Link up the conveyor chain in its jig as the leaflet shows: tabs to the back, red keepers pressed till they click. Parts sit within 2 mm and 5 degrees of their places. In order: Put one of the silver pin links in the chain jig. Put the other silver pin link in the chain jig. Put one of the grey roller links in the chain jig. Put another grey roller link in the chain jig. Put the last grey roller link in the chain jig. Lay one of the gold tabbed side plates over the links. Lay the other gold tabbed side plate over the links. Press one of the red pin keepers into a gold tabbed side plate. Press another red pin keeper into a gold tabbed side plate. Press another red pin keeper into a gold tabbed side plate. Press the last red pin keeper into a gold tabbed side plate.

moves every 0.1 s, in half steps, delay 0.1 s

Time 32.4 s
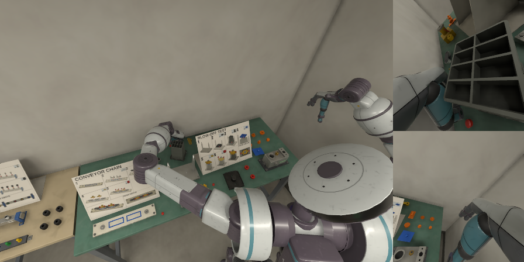C546 R676665448500600499507501600119t521486652i530630654m506630655e750671361 L463778486473595512413481454000t524452633i528434635m509445579e441683366

L517394490502514499500e484462477
L519390480503518498500e482466471
L521392472503520498500e479470463
L524398457504522500500e475474452
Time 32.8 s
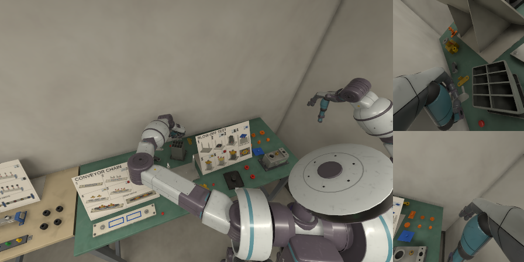C546 R676665448500600499507501600119t521486652i530630654m506630655e750671361 L466757484475595517409483462000t524452633i528434635m509444578e437676360

L526404444504522500500e473478444
L525412431504522500500
L525424419504522500500
L524438408505522502500
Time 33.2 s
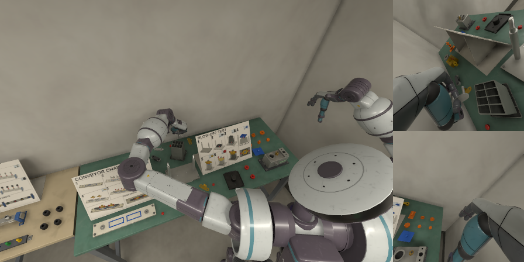C546 R676665448500600499507501600119t521486652i530630654m506630655e750671361 L471739472477594525404483476000t524452633i528434635m509444578e432673347

L520446401504522500500
L519460395504522500500
L517468392503520501500
L515478388501518502500
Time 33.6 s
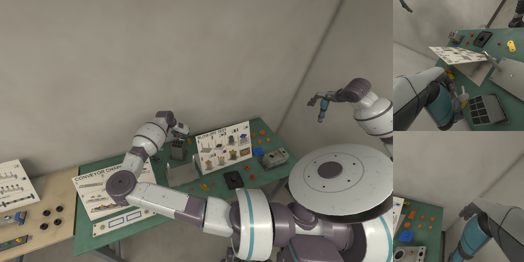C546 R676665448500600499507501600119t521486652i530630654m506630655e750671361 L476728453481592533402483490000t524452633i528434635m509444578e426673329

L511488386500518500500
L509498385499516498500
Re500498500 L506506384497516499500e492514401
L502514386497516499500e497518401
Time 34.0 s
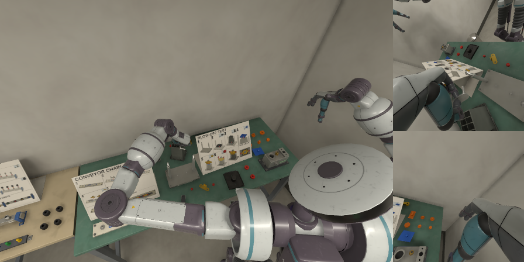C546 R676665448500600499507501600119t521486652i530630654m506630655e750671361 L478726431484592536402482500000t524452633i528434635m509444578e424674309

L499522388497514499500e502516402
L495532390495514498500e505512399
L494538391495514498500e509508403
L489546396495512498500e514508407
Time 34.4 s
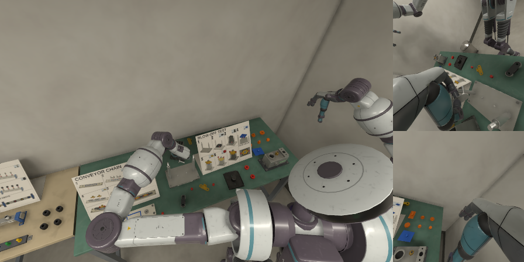C546 R676665448500600499507501600119t521486652i530630654m506630655e750671361 L478731408487592537402482511000t524452633i528434635m509444578e425677289

L485552400495512498500e517506408
L481564405492512498500e518508418
L477568414492510498500e519504427
L473574423492510498500e518500442
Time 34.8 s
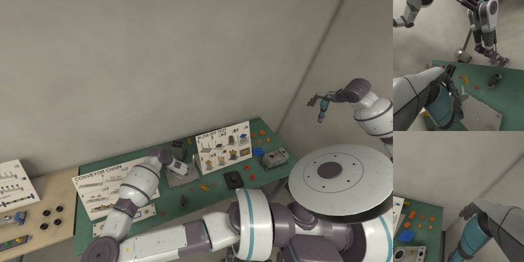C546 R676666448500600499507501600119t521486652i530630654m506630655e750671361 L476740391490593535403483518000t524452633i528434635m509444578e427678275

L470582430492510498500e515494457
L466588444492508498500e509494472
L463594454490508499500e503498489
L461600467492508498500e498502508
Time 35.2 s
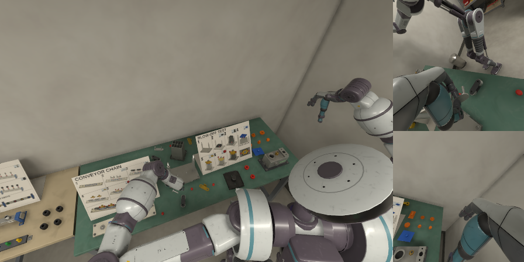C546 R676665448500600499507501600119t521486652i530630654m506630655e750671360 L470757376494595531404486525000t524452633i528434635m509444578e430678264

L460598479492506498500e493504520
L466586489495504498500
L476568498496502500500
L485546502
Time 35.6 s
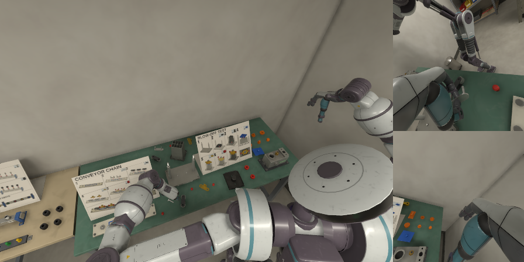C546 R676665448500600499507501600119t521486652i530630654m506630655e750671361 L462778371498596526405489531000t524452633i528434635m509444578e429678269

L494528501
L498518501
L500512500
L500506500
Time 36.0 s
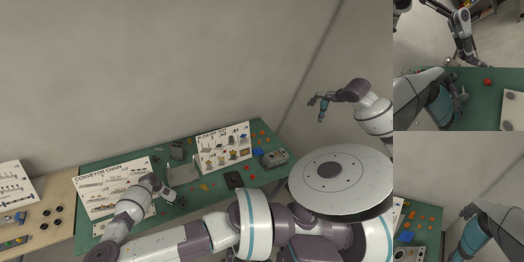C546 R676665448500600499507501600119t521486652i530630654m506630655e750671361 L461784371497597526405489531000t524452633i528434635m509444578e428678272

L500504500
hold
hold
hold
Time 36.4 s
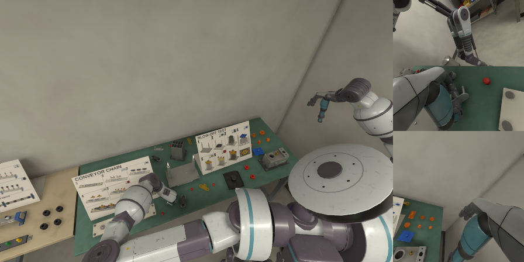C546 R676665448500600499507501600119t521486652i530630654m506630655e750671361 L461785371497597526405489531000t524452633i528434635m509444578e428678272

Lt501497499i501504498
Lt500499500i500501500
Lt500501500i500499500
hold
Lt500501499i500499499
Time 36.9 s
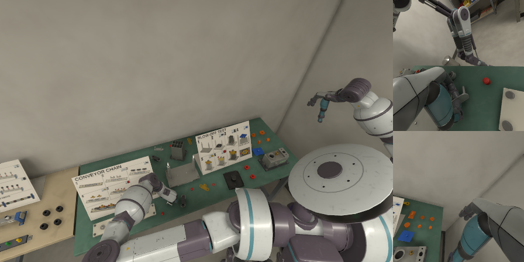C546 R676665448500600499507501600119t521486652i530630654m506630655e750671361 L461785371497597526405489531000t524454633i527433636m509444578e428678272

Lt500502499i500499499
Lt500506500i499494499m500500501
Lt500507501i499491500m500501507
Lt500505501i499493501m500502509
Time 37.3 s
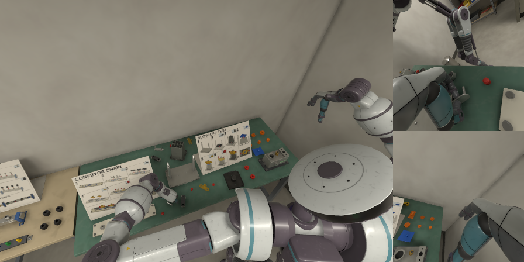C546 R676665448500600499507501600119t521486652i530630654m506630655e750671361 L461785371497597526405489531000t524457632i527429635m509444579e428678272

Lt500501501m500501510
Lt500499500m500500507
Lm500499505
L500496500m500500503
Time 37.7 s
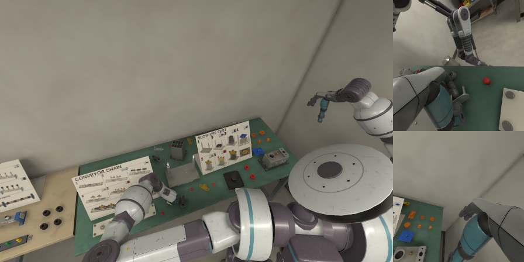C546 R676665448500600499507501600119t521486652i530630654m506630655e750671361 L461785371497597526405489531005t524460633i526424636m509446591e428678272

L500486500m500500502
L500474500
L500466500e505504481
L500462500
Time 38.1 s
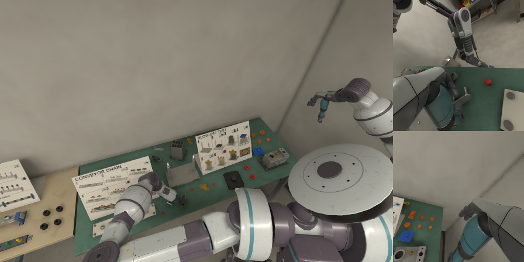C546 R676665448500600499507501600119t521486652i530630654m506630655e750671361 L461781371497597526405489531004t524459633i526424636m509446592e428678271

L500458500
L500466500
L500482500
hold
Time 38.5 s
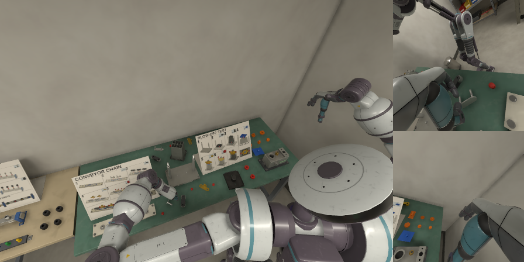C546 R676665448500600499507501600119t521486652i530630654m506630655e750671361 L461774371497597526405489531004t524459633i526424636m509446592e429678268

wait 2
Lt500501501i499499502
Lt500509510i497488512
Lt501529520i496468519
Lt498545518i495455514
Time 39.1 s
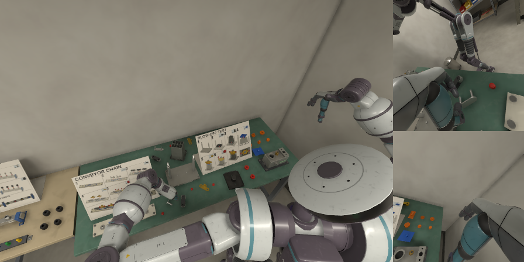C546 R676665448500600499507501600119t521486652i530630654m506630655e750671361 L461774371497597526405489531008t524461635i525421640m509446592e429678268

Lt498543509i498461505
Lt499526501
Lt499511498i501491498
Lt499505499
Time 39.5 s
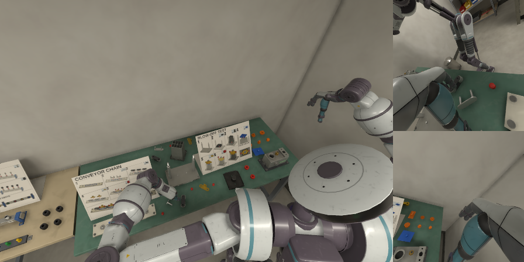C546 R676665448500600499507501600119t521486652i530630654m506630655e750671361 L461774371497597526405489531080t522509653i521373653m509446592e429678268

hold
hold
L502482499500496500500t500495501i500509502
L502466499499492503500t500491501i500513502
